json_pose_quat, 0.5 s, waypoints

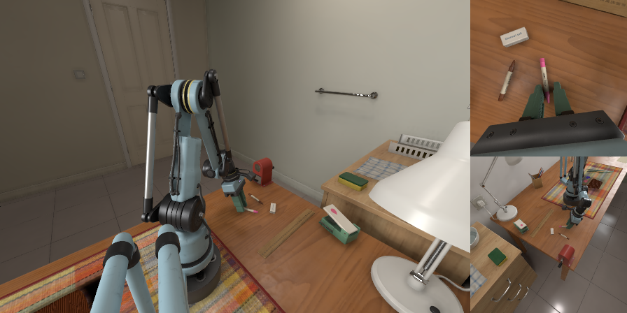R 203 207 17, 26 -20 -95, -60 -80 0, 23. Camera 24 -351 502, 24 87 -42, 96 -26 0
{"arm": {"position": [0.203, 0.207, 0.017], "rotation": [0.053, 0.935, -0.313, 0.157], "gripper": 0.023}}

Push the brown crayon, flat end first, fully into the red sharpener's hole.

{"arm": {"position": [0.204, 0.208, 0.045], "rotation": [0.019, 0.926, -0.360, 0.108], "gripper": 0.030}}
